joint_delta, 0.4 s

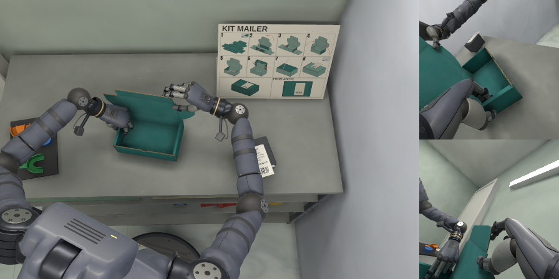R joints 48 16 -41 59 139 -65 -84, 593 30 224, -6 89 -45, 12 45 88, 47, tips 19 16 124, 23 78 125, 6 77 125, -10 40 66, -21 39 59. L joints 39 44 -46 86 89 -69 -63, 515 207 37, 1 -2 -100, -11 99 -2, 3, tips 15 -33 123, 24 -51 124, 6 -51 124, -10 -43 56, -21 -40 54. Torso joints 774. Base. Camera 80 -228 1314, 35 9 -93, 26 -96 1

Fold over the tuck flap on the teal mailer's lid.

R500481530482457412303489t497509499i501497500m500496499r500501498l500500498 L496496497488500501492497t505466484i495517492m499517490r500500500l500499498 B500500500
